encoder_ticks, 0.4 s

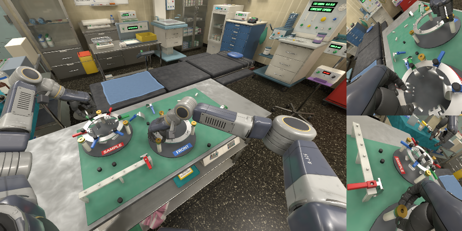R joints 14 81 -89 80 89 -54 -15, 479 95 105, 0 0 -100, 21 98 0, 20, tips 15 29 124, 24 65 125, 6 63 125, -10 40 60, -21 40 54. L joints 54 76 -44 47 81 -96 -65, 563 441 180, 0 0 -100, -62 79 0, 17, tips 15 -24 124, 15 -70 126, 7 -43 75, -10 -40 66, -21 -39 60. Torso joints 589. Base. Camera 117 6 606, 73 4 -68, 6 -100 0
2210,2970,1039,2962,3066,1438,1881,20,15,29,124,24,65,125,6,63,125,-10,40,60,-21,40,54,2661,2910,1553,2583,2966,953,1309,17,15,-24,124,15,-70,126,7,-43,75,-10,-40,66,-21,-39,60,589,0,0,2048

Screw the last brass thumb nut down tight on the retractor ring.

2183,3014,974,3087,2719,1394,2569,5,18,42,120,23,59,124,6,57,123,-10,41,57,-21,41,52,2661,2910,1552,2581,2966,953,1308,17,15,-25,125,14,-69,126,6,-43,75,-11,-40,66,-21,-39,60,589,0,0,2048
